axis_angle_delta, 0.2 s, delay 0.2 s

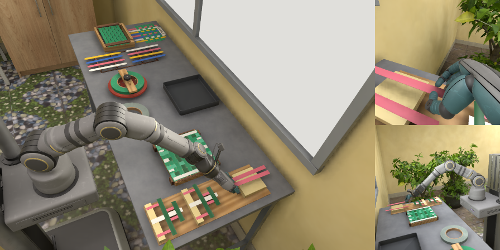R 642 -267 53, 64 0 -77, -1 -100 0, 5, tips 15 25 90, 15 50 92, 5 37 56. Base. Camera 192 -639 945, 34 59 -73, 90 -44 7

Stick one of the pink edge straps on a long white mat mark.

position: -7.2 6.3 0.8; rotation: -0.82 -0.12 0.56 0.9; gripper: 0.0; thumb: 0.0 0.4 -0.2; index: 0.1 -0.4 -0.2; middle: 0.0 0.1 -0.1
base: 0.0 0.0 0.0
